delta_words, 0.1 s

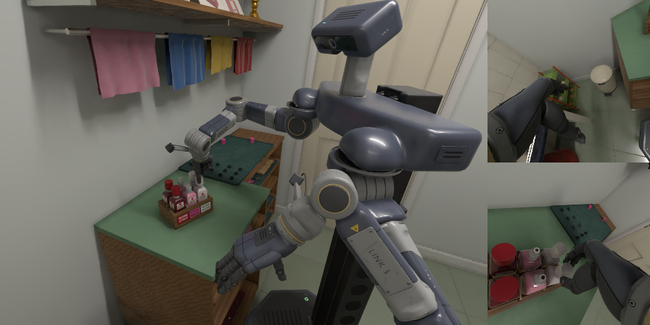R -161 512 864, 0 100 0, -5 0 100, 24, tips 15 27 124, 24 66 126, 6 65 125, -10 43 56, -22 42 51. L 34 414 327, 0 100 0, 100 0 5, 96, tips 15 12 123, 21 -106 124, 4 -106 125, -13 -107 122, -28 -104 102. Base. Camera 678, 2 45 89, 100 -4 0

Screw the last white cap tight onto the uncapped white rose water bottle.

R right 1 down 1 away 1 tipaway 0 open 1t500498500i500501500m501502500r500500500l500500500 L right 0 B500500500
